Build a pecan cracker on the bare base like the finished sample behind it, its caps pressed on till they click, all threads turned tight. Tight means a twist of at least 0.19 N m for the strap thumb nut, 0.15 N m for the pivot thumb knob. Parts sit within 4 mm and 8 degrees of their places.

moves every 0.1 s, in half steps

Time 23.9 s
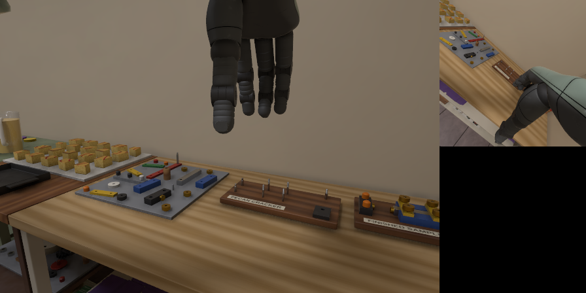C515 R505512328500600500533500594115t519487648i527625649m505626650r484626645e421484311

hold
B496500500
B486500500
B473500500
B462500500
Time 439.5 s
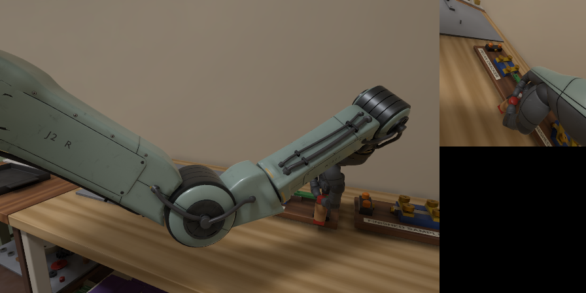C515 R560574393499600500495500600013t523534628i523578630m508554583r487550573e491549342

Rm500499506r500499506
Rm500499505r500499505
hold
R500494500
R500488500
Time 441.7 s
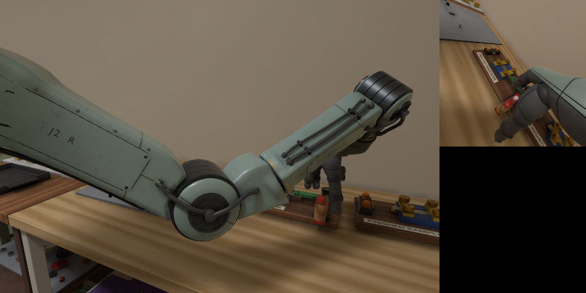C515 R560568393499600500495500600115t520488648i530624650m508622650r487549580e492547342

hold
hold
R500494500t500507501i500496501m500495500
R499488499t500511501i500492501m500491500
R497482500500500497500t500512501i500490501m500489500
R499480501t500511500i500491500m500489500
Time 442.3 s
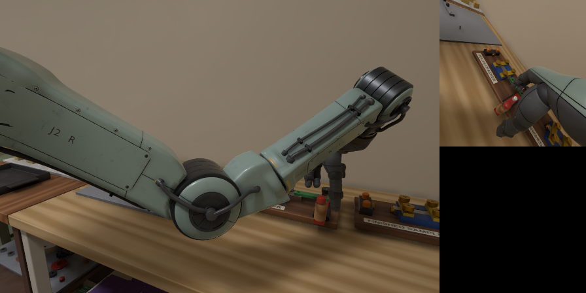C515 R560566393500600500495500600100t520498649i530617650m508617650r487549580e492546343

R499482501t500511500i500491500m500489500
R500488500t499511500i500491500m500490500
R500494500t500511500i500490500m500490500
Rt500511500i500491500m500490500
Rt500509500i500491500m500489500
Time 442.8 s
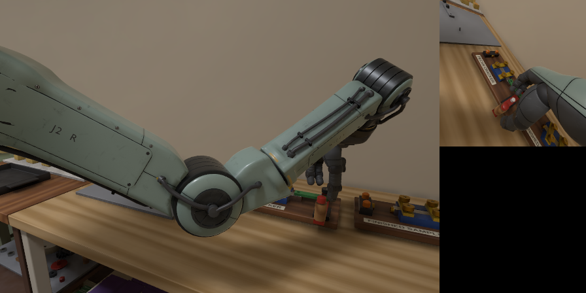C515 R560563394500600500495500600066t520515649i530601650m508600650r487549580e493545343

Rt500509500i500490500m500489500
Rt500508500i500490500m500489500
Rt500509500i500489500m500489500
Rt500509500i500489500m500489500
Rt500510500m500494500e499496499
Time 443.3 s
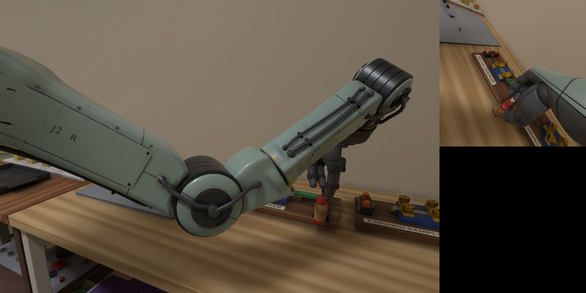C515 R560563394500600500495500600035t520529649i530584651m508582650r487549580e493545343

Rt500504500i500493500m500495500
R500502500t500504500i500495500e496492499
Rt500503499i500496499m500496499r500500499e493488499
Rt500501499i500499499m500500499r500499500e491484497
R499500499e493488499
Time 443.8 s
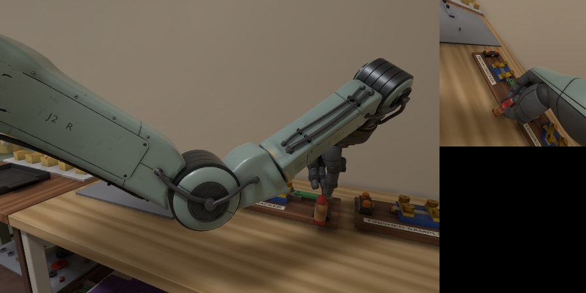C515 R560563394500600500495500600021t520536649i530576650m508576650r487549579e492542343

R500498500m500501500r500500501e496492499
hold
hold
hold
hold
R492496503
